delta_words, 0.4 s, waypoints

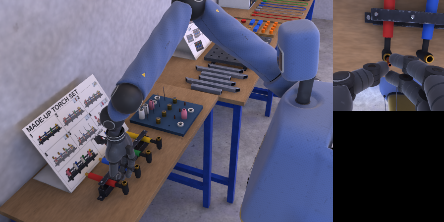R -196 891 886, 0 100 9, 45 -8 89, 0, tips 0 -10 176, 15 10 178, -15 5 177. Base. Camera 998, -3 58 81, 100 5 0

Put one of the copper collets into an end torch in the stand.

R down 2 tipaway 0t500504498i500495498m500499499 B500501500
